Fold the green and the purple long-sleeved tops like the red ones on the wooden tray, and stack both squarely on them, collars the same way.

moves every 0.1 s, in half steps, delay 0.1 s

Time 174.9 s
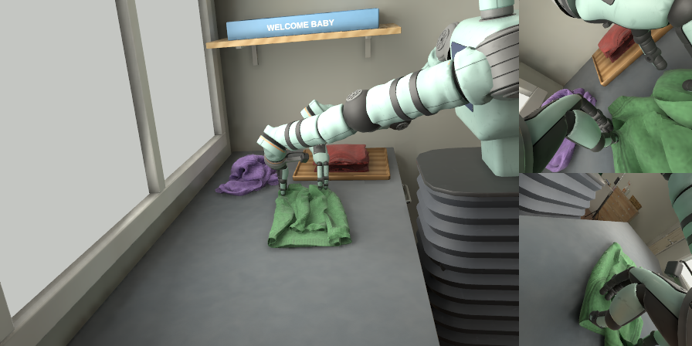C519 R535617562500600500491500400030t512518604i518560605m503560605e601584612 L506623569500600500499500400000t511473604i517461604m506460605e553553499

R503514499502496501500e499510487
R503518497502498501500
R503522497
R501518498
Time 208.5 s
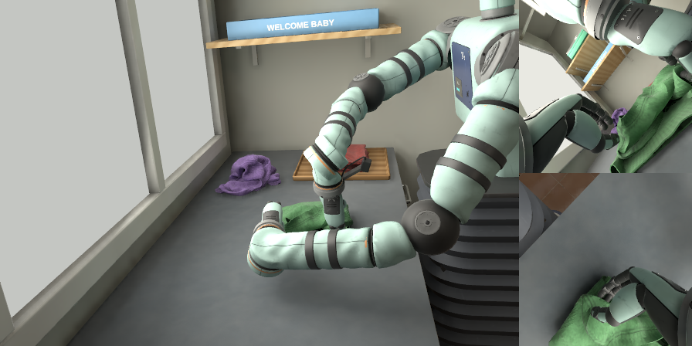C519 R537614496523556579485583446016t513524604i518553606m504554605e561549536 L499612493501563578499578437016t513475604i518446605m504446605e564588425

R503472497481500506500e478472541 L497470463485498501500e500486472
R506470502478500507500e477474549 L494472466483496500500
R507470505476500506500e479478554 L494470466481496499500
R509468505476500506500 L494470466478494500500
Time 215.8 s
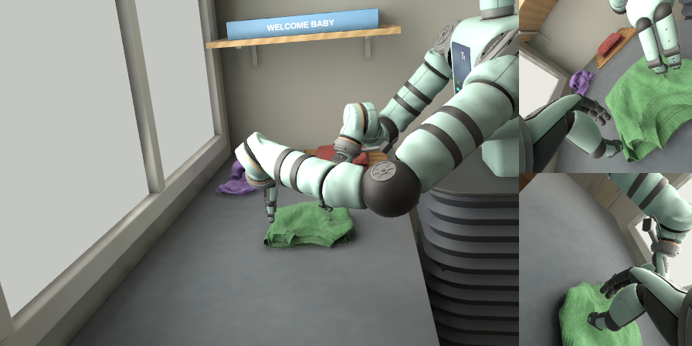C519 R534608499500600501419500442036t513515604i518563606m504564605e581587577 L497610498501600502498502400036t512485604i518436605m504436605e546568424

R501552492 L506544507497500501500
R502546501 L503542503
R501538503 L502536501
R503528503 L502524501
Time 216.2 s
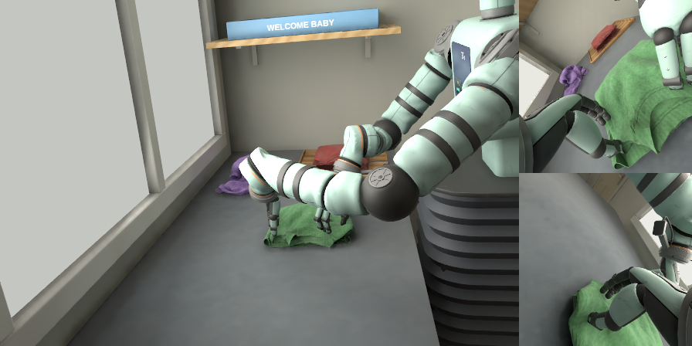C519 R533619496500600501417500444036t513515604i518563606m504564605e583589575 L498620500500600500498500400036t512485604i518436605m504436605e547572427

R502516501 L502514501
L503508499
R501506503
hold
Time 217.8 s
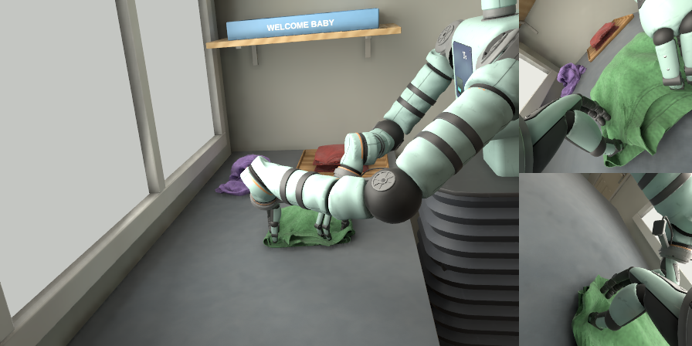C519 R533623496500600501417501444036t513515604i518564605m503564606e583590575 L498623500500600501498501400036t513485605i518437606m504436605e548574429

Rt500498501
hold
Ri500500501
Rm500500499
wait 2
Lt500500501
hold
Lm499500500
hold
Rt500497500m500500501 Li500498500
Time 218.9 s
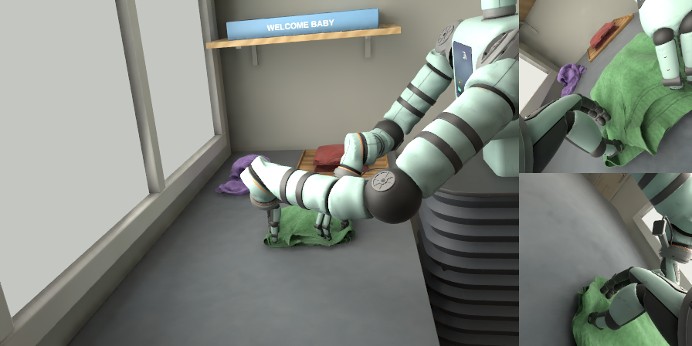C519 R533623496500600501417501444035t513515605i518563605m503564605e583590575 L498623500500600501498501400036t513485605i518437606m503436605e548574429

Lt501500500
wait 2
Rt500501500i500497500m500497500 Lt500496500i500502500m501503500
Rt500504500i500495500m500495500 Lt500494500i500505500m501505500
Rt500505500i500495500m500494500
Ri500494500m500494500 Lt500494499m500505500
Rt500505500i500494500m500494500 L501506498t500494499i500505500m500505500
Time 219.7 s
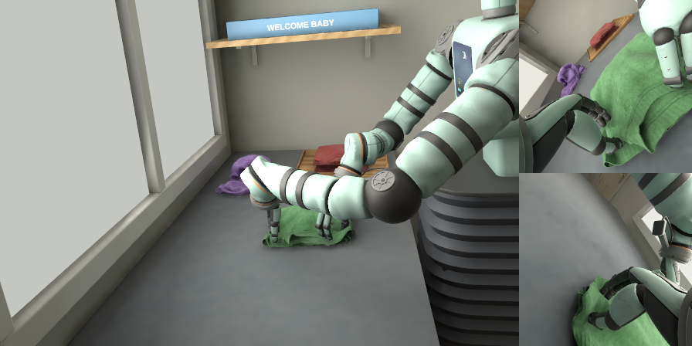C519 R533623496500600501417500444032t513516604i518560606m503560606e583590575 L498623501500600501498501400030t513481605i518438605m504440605e548574429

Rt500505500i500494500m500494500 Li500505500m500505500
Rt500501500i500494500m500494500 Lt500496500i500505500m500505500
Ri500493500m500493500 Lt500497500i500501500m500505500
Ri500493499m500493499 Lt500497500m500505500
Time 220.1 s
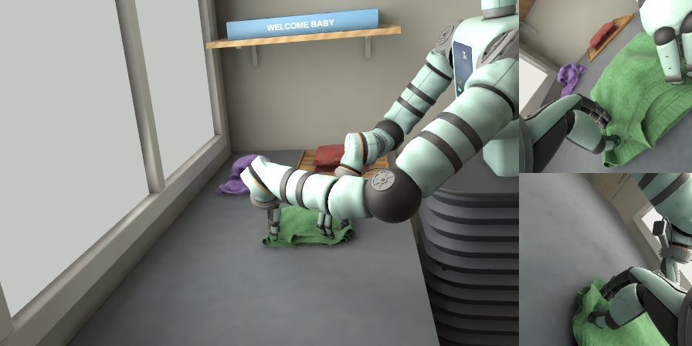C519 R534623496500600501417500444026t513516605i518555606m503554606e583590576 L498623501500600501498501400022t513477604i518440606m504444605e548574429

Rt500501500i500492499m500493499 Lt500496500m500506500
Ri500492499m500493499 Lt500495500m500506500
Rm500494500 Lm500507499
Ri500494500m500494500 Lt500495500m500507499
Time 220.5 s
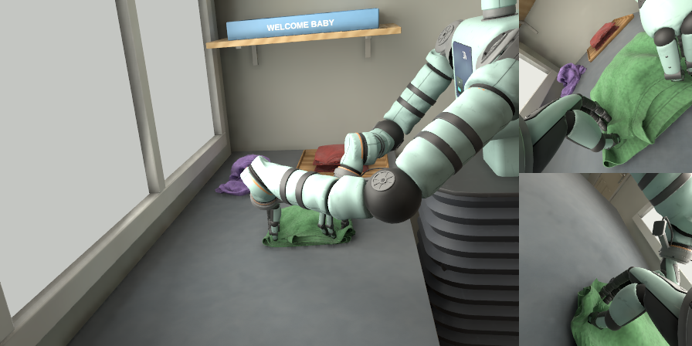C519 R533623496500600501417500444020t513516605i518548606m503548606e583590575 L498623501500600501498501400018t513475605i518440605m504448606e548574429

Ri500494499m500493499 Lt499494500m500507499
R501508503i500493499m500497499 Lm500506500
Rt500509499m500495498 Lt499493499m500506500
Rt501520496i499490496m501493496 Lt500497499m500507499
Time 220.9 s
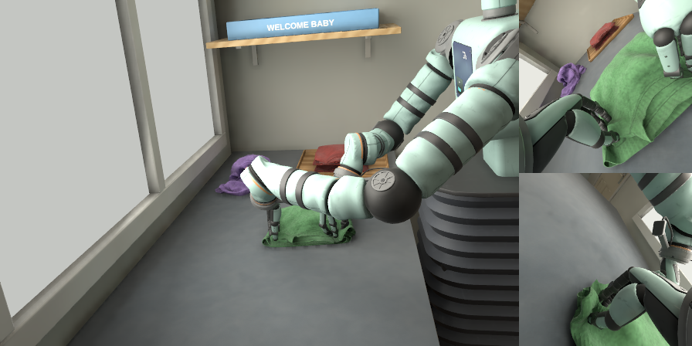C519 R533623496500600501417500444015t513515605i518542605m503544606e583590575 L498623501500600501498500400013t513472606i518439606m503455606e548574429

Rt503529492i498485493m501490495 Lt500495499m500502499
Rt503531490i497484492m501490495 Lt501485495i499508498m500505497
Rt504529490i497485492m501490496 Lt502475490i499515496m501507495
Lt503471486i499519495m501509495
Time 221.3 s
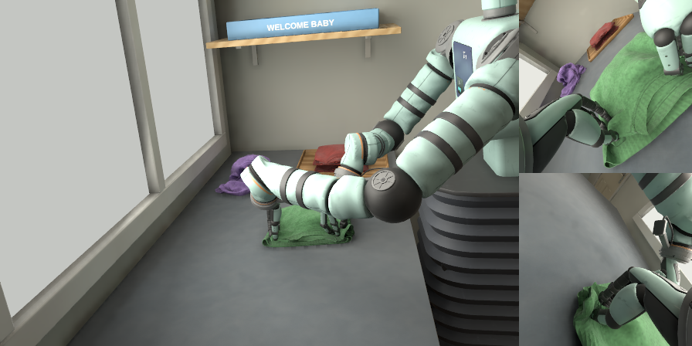C519 R534623496500600501417501444004t512522604i517537604m503540604e583590576 L498623501500600500498500400008t513470605i518440605m503458606e548574429

Rt504529490i497484491m502490496 Lm501508495
Rt504530489m502490495 Li500512496
Rt504531489 Lm501508496
Lt500480489
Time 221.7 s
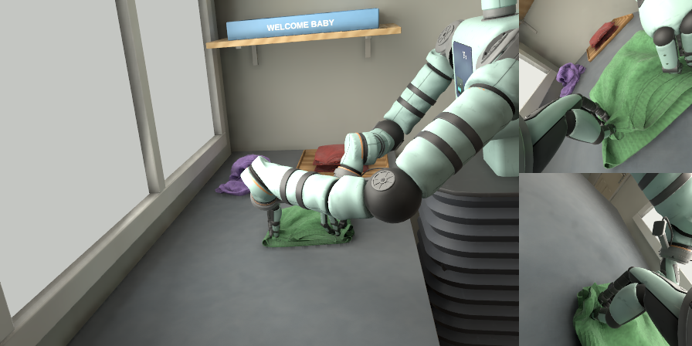C519 R534623496500600501417501444003t512522604i518537604m503538605e583590575 L498623501500600500498500400000t516461603i518446604m504460604e548574429

hold
Rt504531488
hold
hold
R499508502 L501506498
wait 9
R499506502 L501502498
R499500502 L501496498
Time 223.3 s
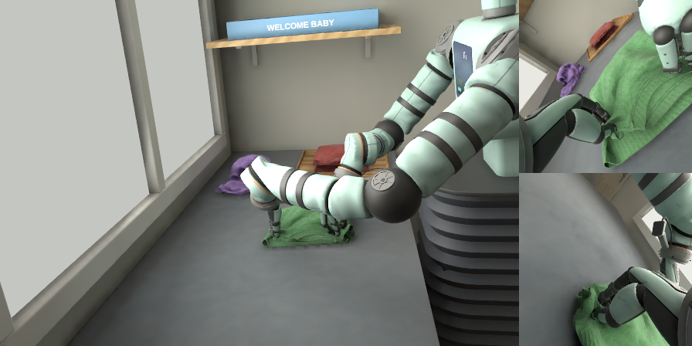C519 R534623496500600501417501444003t512522605i518537604m503538605e583590575 L498623501500600500498500400000t518461603i518446604m506460605e548574429

R499494502 L500490500
R501488503 L502484501
R503482503 L504478501
R505478504 L503478503
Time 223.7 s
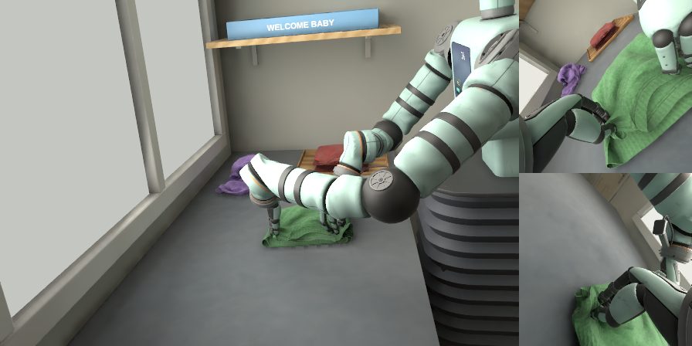C519 R533621496500600501417501444003t512523605i518537604m503539606e583590576 L498621501500600500498500400000t518461603i518447604m506460605e548573428

R505476504 L502478505
R502478505 L502478505
R502480505 L502478505
R504480506 L502480505
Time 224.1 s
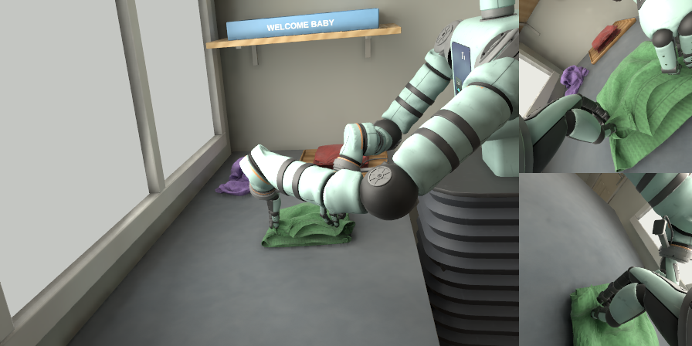C519 R533617497500600501417500444003t512523605i518537604m503539606e583589576 L498617501500600500498500400000t518461603i518447604m506460605e547571427

R505484504 L502484505
R503488503 L503488503
hold
hold
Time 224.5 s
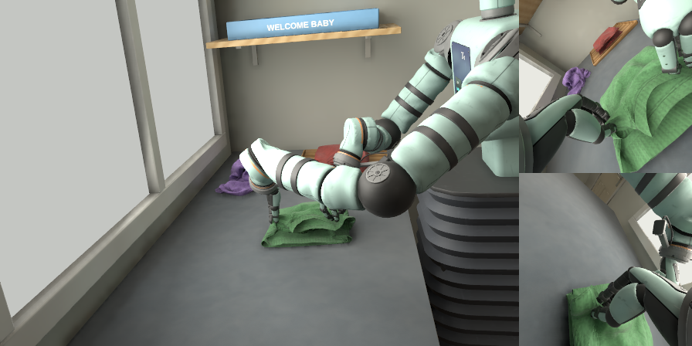C519 R534614498500600501417500444003t512523605i518537604m503539606e582589577 L498614502500600500498500400000t518461603i518447604m506460605e546570427

hold
hold
hold
R503498499
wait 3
R502496505 L503496503
R505494510 L504494506
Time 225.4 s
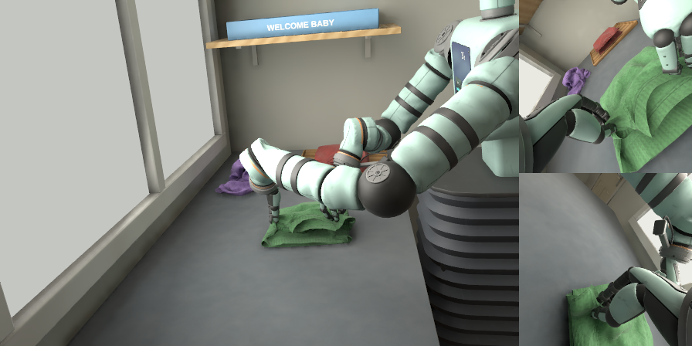C519 R534614498500600501417500444003t512523605i518538604m503539606e582589576 L498614502500600500498500400000t518461603i518447604m506460605e546570427

R505492515 L503492510
R505490521 L504492512
R504490523 L504492512
R505492521 L505492510
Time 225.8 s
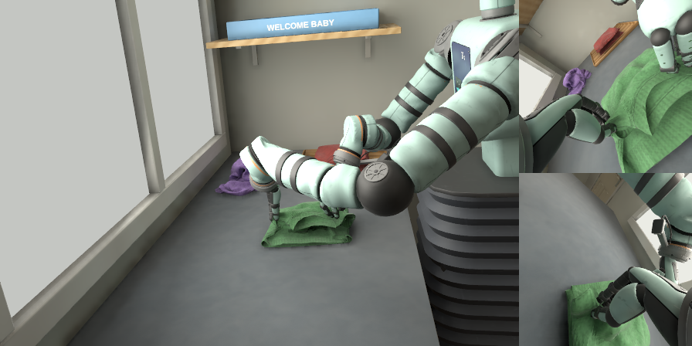C519 R534613501500600501417500444003t512523605i518538604m503539606e583589579 L499613504500600500498500400000t518461603i518447604m506460605e546570428

R504494517 L503494508
R502496511 L502496505
R502498507 L503500503
R500502504 L502502501
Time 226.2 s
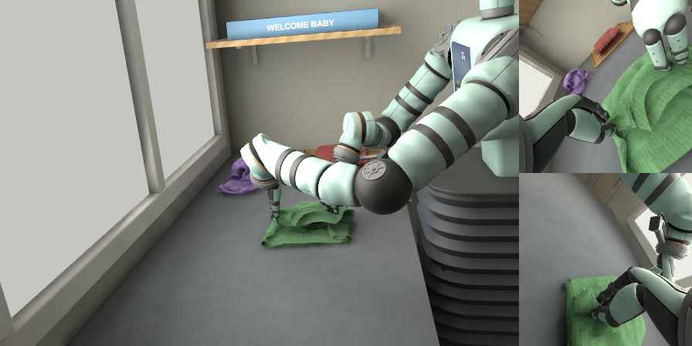C519 R534612504500600501417500444003t512523605i518538604m503539606e584588582 L499613506500600500498500400000t518461603i518447604m506460605e545570429

R500508500 L503508499
R499514497 L501514496
R500518496 L500516494
R500518494 L500516494
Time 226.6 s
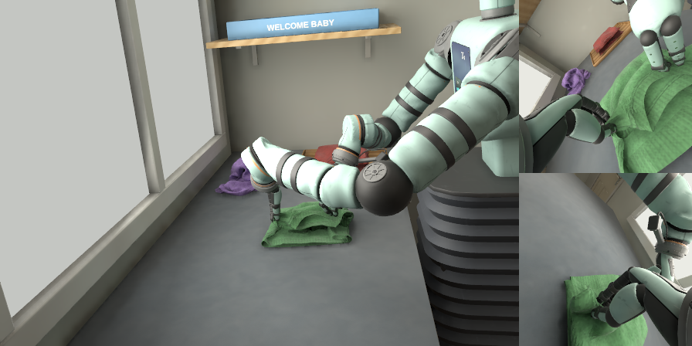C519 R534614504500600501417500444003t512523605i518538604m503539606e584589582 L499615505500600500498500400000t518461603i518447604m506460605e546571429

R500516494 L501516496
R500514496 L501514496
R500512496 L500512494
R500512494 L500510494
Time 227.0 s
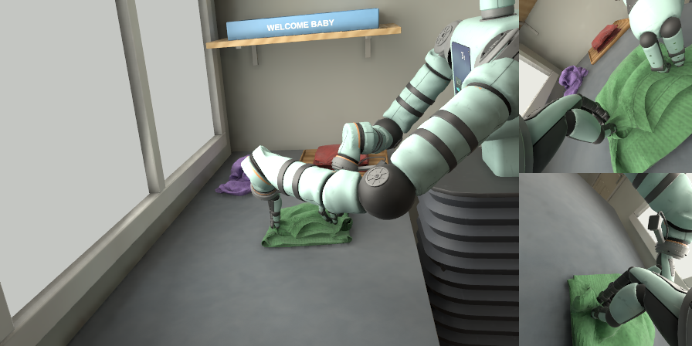C519 R533619503500600501417500444003t512523605i518538604m503539606e585590581 L499619504500600500498500400000t518461603i518447604m506460605e547572429

R500508496 L501506496
R501502498 L503504499
R503500499
hold
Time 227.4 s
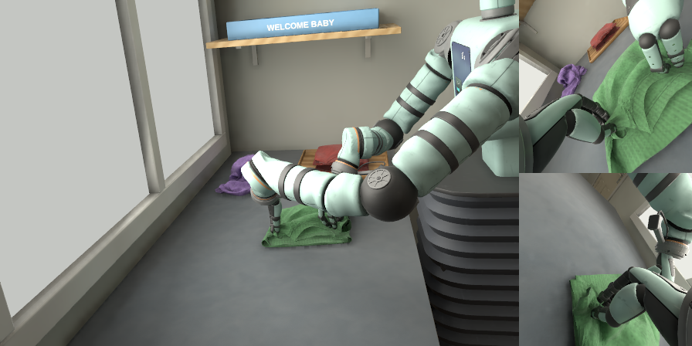C519 R533621502500600501417500444003t512523605i518538604m503539606e585590580 L499621503500600500498500400000t518461603i518447604m506460605e547573429

hold
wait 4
L501498498
hold
hold
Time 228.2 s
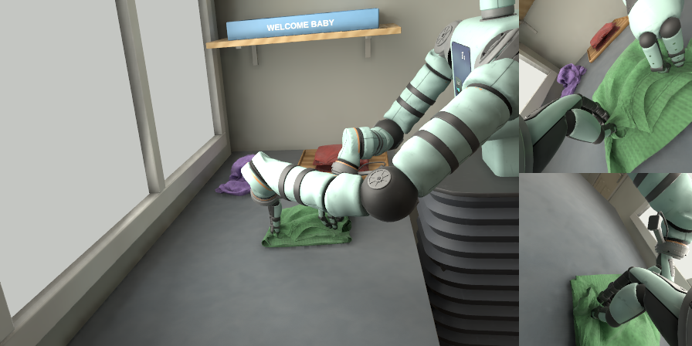C519 R533621502500600501417500444003t512523605i518538604m503539606e585590580 L498622503500600500498500400000t518461603i518447604m506460605e547573429

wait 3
Rt504529489i497485492m502491495 Lt498481490m498507496
Rt502520494i499495497m501500498 Lt497492495i499507498m498500498
Rt501506498i500511501m501513500 Lt496509501i499499501m499489501
Rt501497500i500519502m500518500 Lt495519502i500495501m499481501
Rt500494501i500521501m501517500 Lt495521503i500495501m499481502
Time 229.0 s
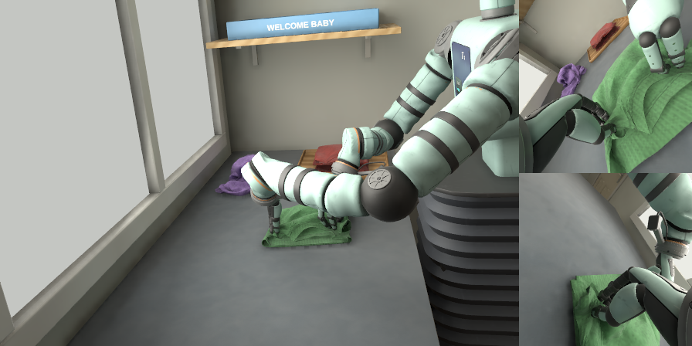C519 R533621502500600501417500444004t512525604i518542605m503543606e585590580 L498622503500600500498500400000t517461602i518446604m505459603e548573429

Rt500492501i499516499m500511499 Li500495500m498484500
Rt500494500i499505499m501504499 Lt499506500i500498500m499492500
Ri500499500 Lt500501500m500499500
Ri500497500 Lm500503501
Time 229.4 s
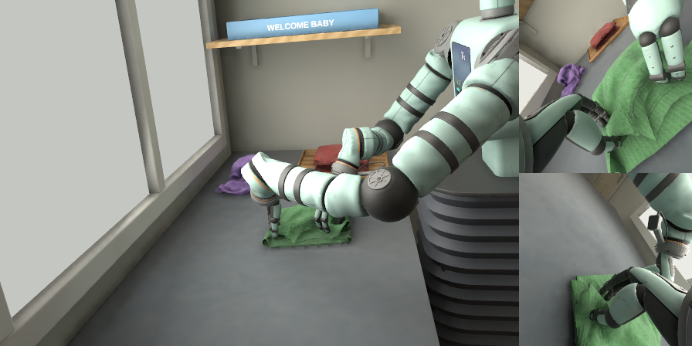C519 R533621502500600501417500444028t513519605i518561605m503559605e585590580 L498622503500600500498500400029t512481605i518441605m503438605e548573429

Lm500503500
Rt500503500i500498500 Lm500502500
Rt501511499i500495499m500498500 Li500501501
Rt501519496i500490498m500495499 Li500501500
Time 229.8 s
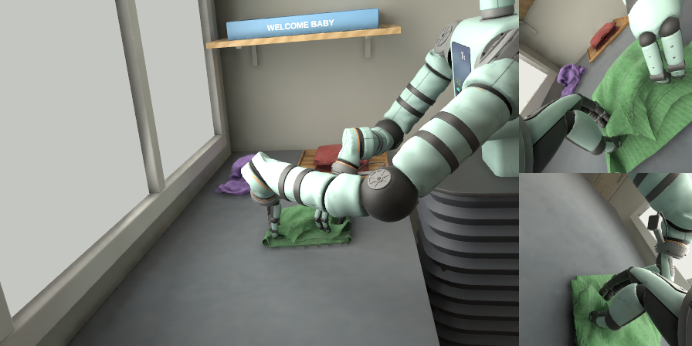C519 R533621502500600501417500444028t513518604i518558605m504559605e585590580 L498622503500600500498500400027t513480605i518441605m503441605e548573429

Rt500499500i500501500m499500500
Rt499493501
Rt499488502i500507501
Rt499494501i500503501m500501501
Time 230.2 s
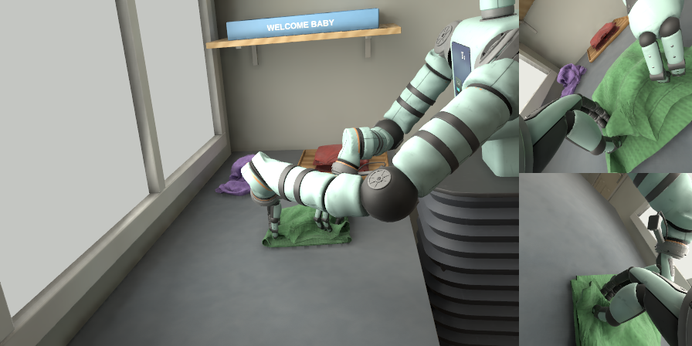C519 R533621502500600501417500444019t513525604i518556605m503557605e585590580 L498622503500600500498500400026t513480605i518442605m503441605e548573429

R502496501i500501500
R502490501 L502490501
R502484501 L502484501
R501472498t500501500e487490501 L503472499
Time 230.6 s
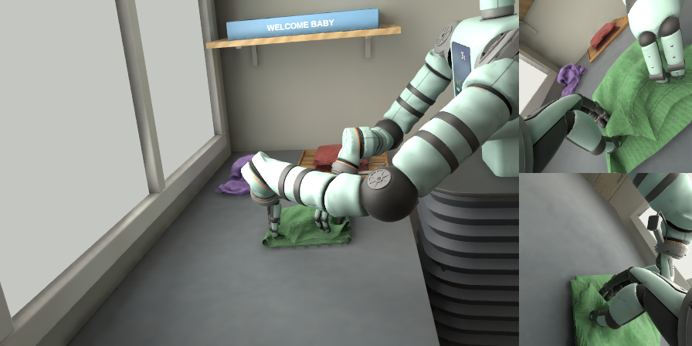C519 R533620502500600501417500444027t512519604i518559605m503559605e585590580 L498621503500600500498500400026t513480605i518442605m503441605e547573429

R501460498 L501460496
R503456499 L500458494
R504458501 L500458494
R505460508 L499460491
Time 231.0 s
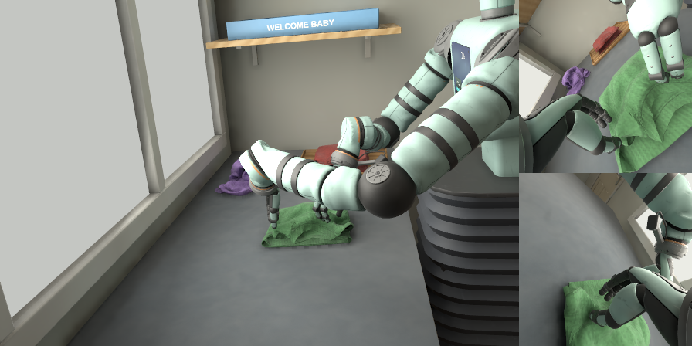C519 R533613501500600501417500444026t512520604i518559605m503559606e582588580 L498614502500600500498500400026t513480605i518442605m503441605e546570427

R506462513 L498464489500502500500
R507466520500502500500 L497466484
R511468528 L496468481500502500500
R513468533500504500500 L495468479500502500500
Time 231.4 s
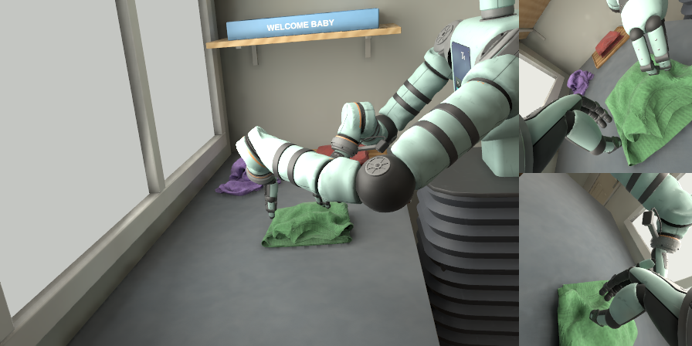C519 R534606504500600501417500444026t512520604i518559605m503559606e581587581 L497607499500600500497500400026t513480605i518442605m503441605e545566424

R516470538 L496470477500504500500
R517472545500504500500 L494474472500504500500
R519474552500504500500 L492476469500504500500
R520478559500504500500 L491478467500504500500
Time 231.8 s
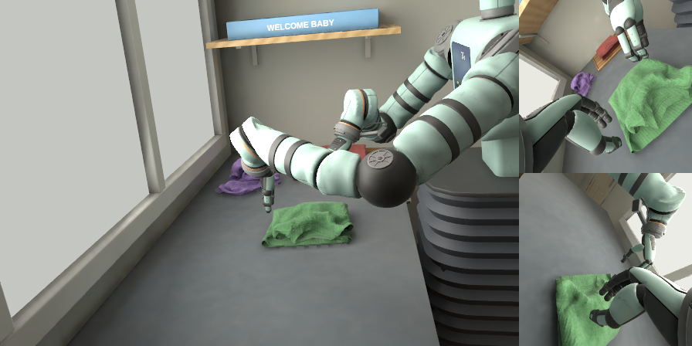C519 R536599512499600501415500447026t512520604i518559605m503559606e583586587 L496601493500600500495500400026t513480605i518442605m503441605e544563420

R523484562500504500500 L491482467498506499500
R523488562500506500500 L491486467
R520490559 L493490467500504500500
R517494545501504498500 L495494474500504500500
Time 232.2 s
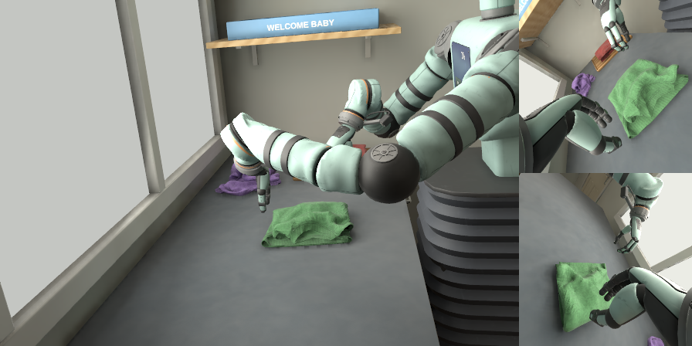C519 R541596526499600500414499450026t512520604i518559605m503559606e589585598 L493597486500600500492500400026t513480605i518442605m503441605e544559417

R510496530 L497496484
R505498515 L498496493
L501498498
hold
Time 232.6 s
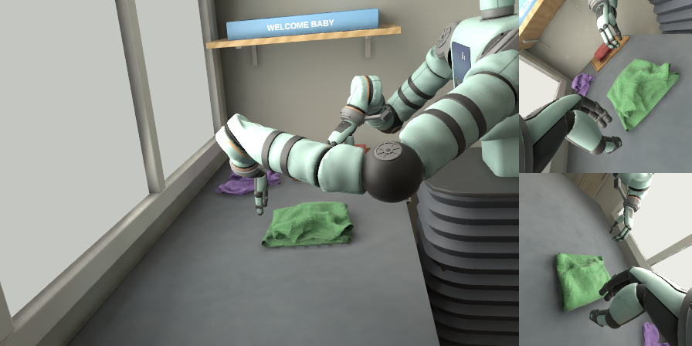C519 R543595533500600500413500451026t512520604i518559605m503559606e593584605 L492597482500600500490500401026t513480605i518442605m503441605e545559416

hold
hold
B499504497
B496511490
